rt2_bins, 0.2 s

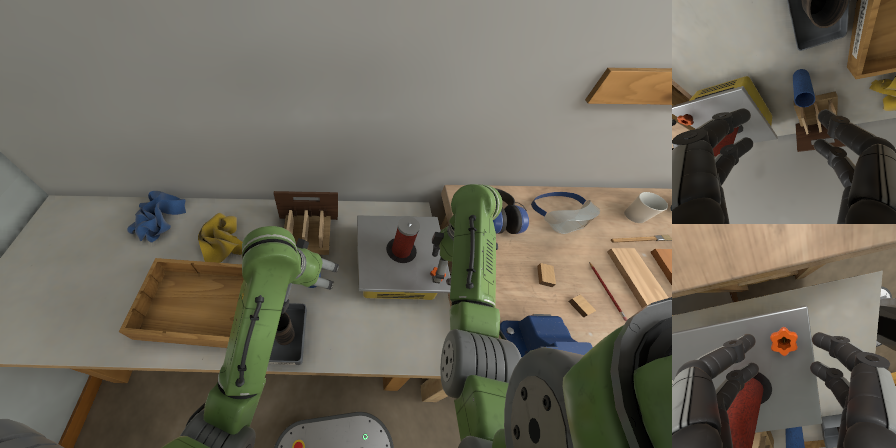R 467 -341 61, -1 0 -100, -95 32 1, 60, tips 19 -38 146, 18 38 146, -18 38 147, -18 -38 147. L 446 5 167, 39 -20 -90, 46 89 0, 72, tips 19 44 146, 18 -44 146, -18 -44 146, -18 44 146. Base. Camera 106 -10 787, 59 -7 -80, -13 -99 0

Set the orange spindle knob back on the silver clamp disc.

0 128 128 115 128 128 128 156 128 128 128 128 126 128 128 126 128 128 130 128 128 128 128 128 128 128 109 128 128 128 128 128 128 128 128 128 128 128 128 128 128 128
